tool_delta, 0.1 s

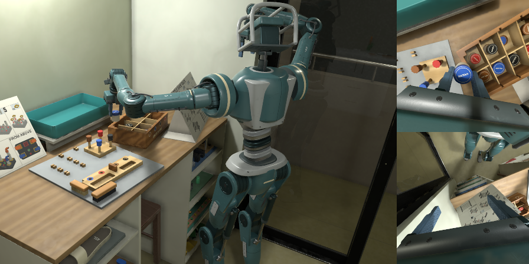R 277 397 1811, -1 100 0, -61 0 -79, 110. L -360 695 1617, -11 98 17, 86 1 51, 39. Base. Camera 869, 3 43 90, 100 -7 0

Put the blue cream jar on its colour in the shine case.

R500500500 L535541506498501509490 B500500500
